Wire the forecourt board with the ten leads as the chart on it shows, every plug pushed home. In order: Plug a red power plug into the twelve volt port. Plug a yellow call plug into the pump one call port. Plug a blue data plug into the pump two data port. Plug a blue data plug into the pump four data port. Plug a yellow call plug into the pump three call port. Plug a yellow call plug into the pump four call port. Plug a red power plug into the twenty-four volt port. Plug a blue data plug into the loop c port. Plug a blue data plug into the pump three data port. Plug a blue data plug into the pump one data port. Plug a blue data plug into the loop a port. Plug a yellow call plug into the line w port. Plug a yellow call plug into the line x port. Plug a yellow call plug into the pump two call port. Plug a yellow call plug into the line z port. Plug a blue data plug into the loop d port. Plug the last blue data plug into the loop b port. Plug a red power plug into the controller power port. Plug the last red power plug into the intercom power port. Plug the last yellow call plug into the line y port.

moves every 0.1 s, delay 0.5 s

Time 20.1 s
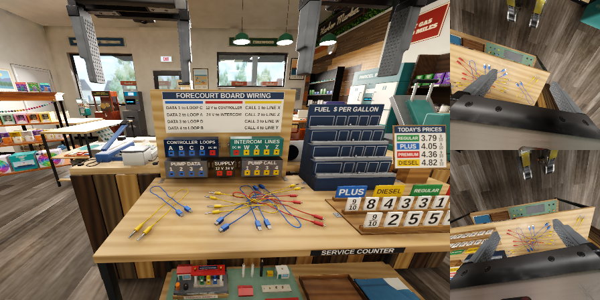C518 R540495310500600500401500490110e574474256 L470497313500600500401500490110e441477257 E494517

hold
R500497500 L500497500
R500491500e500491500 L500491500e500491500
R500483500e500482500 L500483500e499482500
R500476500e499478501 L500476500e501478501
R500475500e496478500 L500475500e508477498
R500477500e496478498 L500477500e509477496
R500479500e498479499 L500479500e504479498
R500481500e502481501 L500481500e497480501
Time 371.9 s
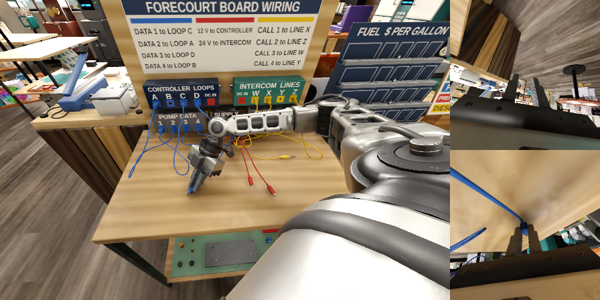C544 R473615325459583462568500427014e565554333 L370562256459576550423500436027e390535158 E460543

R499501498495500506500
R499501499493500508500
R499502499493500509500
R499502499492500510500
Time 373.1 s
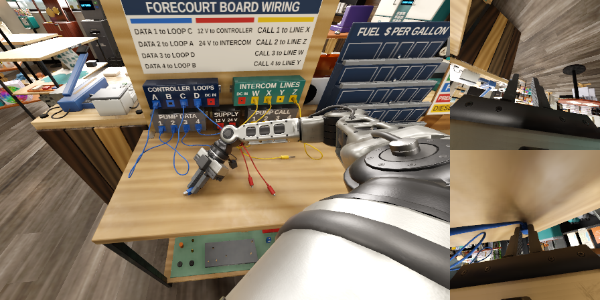C544 R472617325439563452562500422014e570559330 L370562256459576550423500436027e390535158 E460543

hold
R500502499
hold
hold
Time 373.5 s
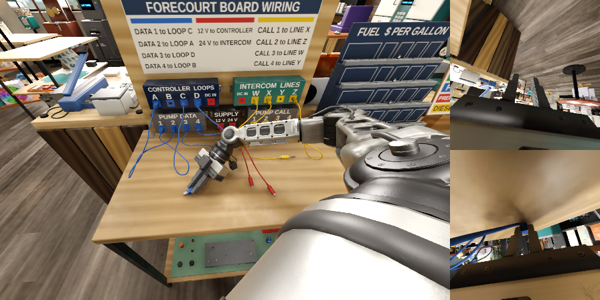C544 R472617324438561450563500422014e570559329 L370562256459576550423500436027e390535158 E460543

R500502499500500500490
R500501499
hold
R500499499500500499500
R500492499500501497500
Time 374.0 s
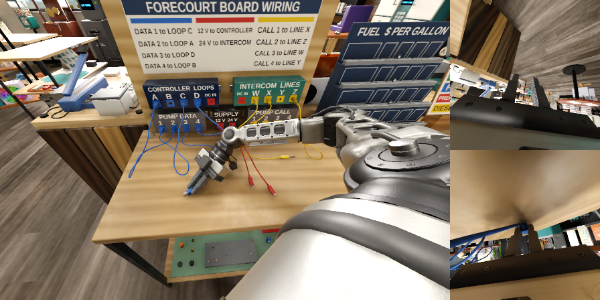C544 R472617324438561451562500422014e570559329 L370562256459576550423500436027e390535158 E460543

R498485499500503495500
R497479500498506494500
R496476501496510493500
R494476503495512493500
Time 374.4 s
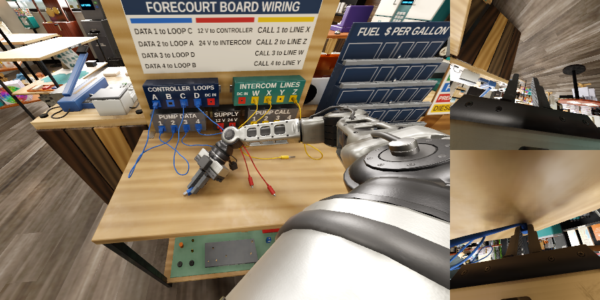C544 R472617324438561451562500421013e570559329 L370562256459576550423500436027e390535158 E460543

R492479504493514494500
R492482505491515495500
R492483505490516496500
R491483505490516497500
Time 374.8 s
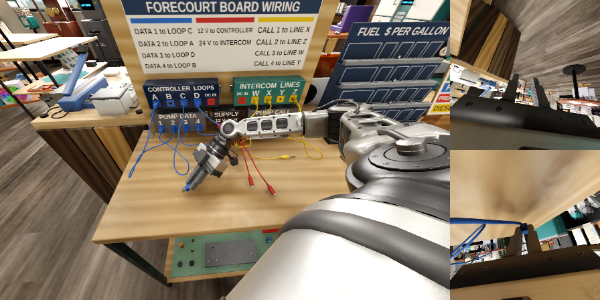C544 R471610324439565454556494417013e571556330 L370562256459576550423500436027e390535158 E460543

R491482504491516498500
R491483504490516498500
R491483504490516499500e502492501
R491483505490516499500e502492501
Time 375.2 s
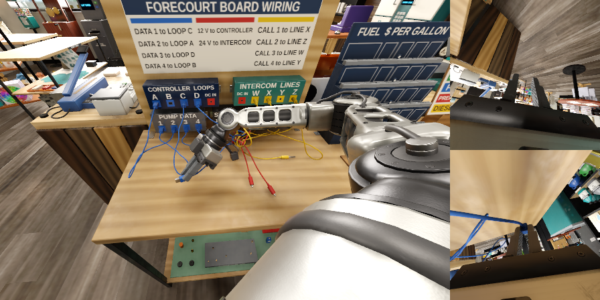C544 R468601326436566460536480409013e572551331 L370562256459576550423500436027e390535158 E460543

R491483504489516500500e503494500
R491484505489516501500
R492486506488515502500
R492488508488515503500
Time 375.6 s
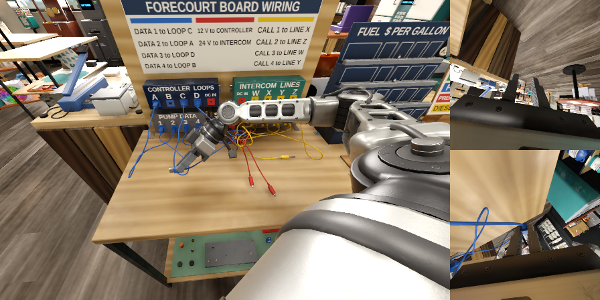C544 R465594329430564467512466407013e573549331 L370562256459576550423500436027e390535158 E460543

R492489510488515503500
R493489511488515504500 L499500499
R493488511489515505500
R493489511489515505500
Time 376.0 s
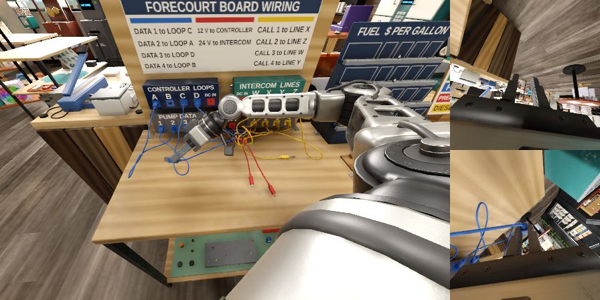C544 R462588332424560475492454412013e574546331 L370562256459576550423500436027e390535158 E460543

R493489511489516506500
R493489511489516507500
R493488511490515507500
R493488512490515508500
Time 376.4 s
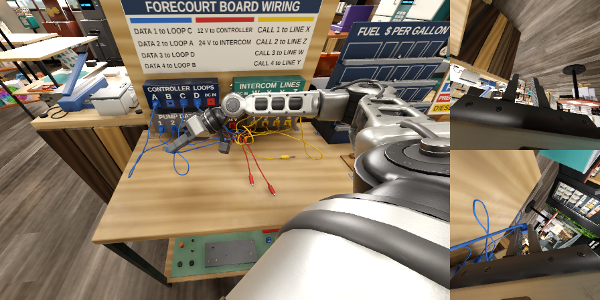C544 R460582338416553484474437427013e576545330 L370562256459577550423500436027e390535158 E460543

R493489512490515508500
R493489510491514508500
R493489509493514508500e498510499
R493489510493514509500e499523496
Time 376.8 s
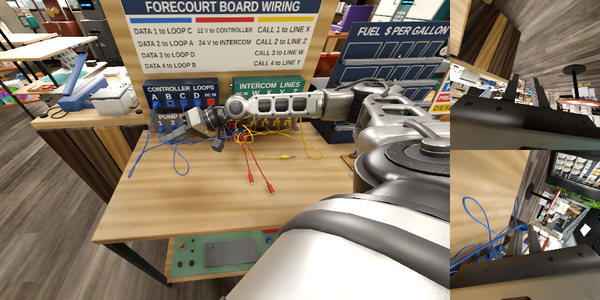C544 R459579343411545495466426443013e577544330 L370562256459576550423500436027e390535158 E460543

R492488512492514510500e497533494
R492487515493515511500
R493488517494515512500
R494490521494515512500
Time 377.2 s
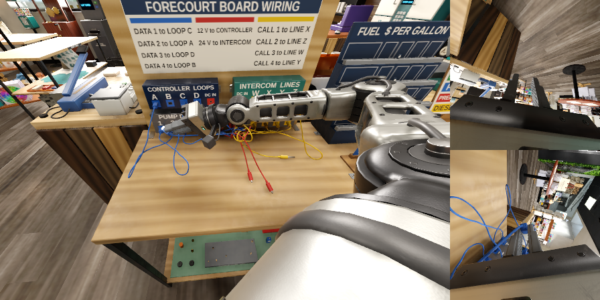C544 R457574349407535511463415463013e578543329 L370562256459576550423500436027e390535158 E460543

R494492524494515512500
R495493526495515512500
R496494528496515512500
R496495529496515512500
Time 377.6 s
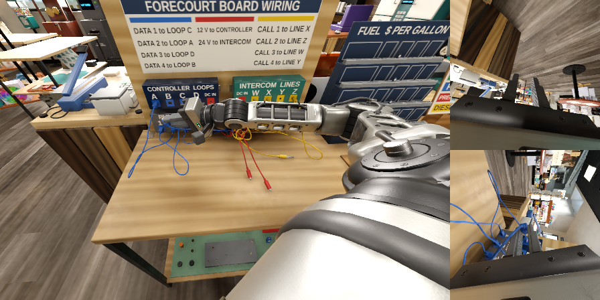C544 R456571354407527526467408478013e578554327 L370561256459576550423500436027e390535158 E460543

R497497529497515511500
R498498528498513510500
R498499526498511508500e474522489
R498500520499508506500e480513493
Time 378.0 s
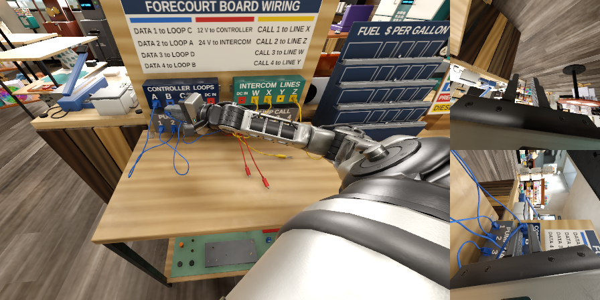C544 R455567367412513546482402493013e573569323 L370561256459576550423500436027e390535158 E460543

R498501514500505503500e486507497
R498501509e492503499
R498500505
hold
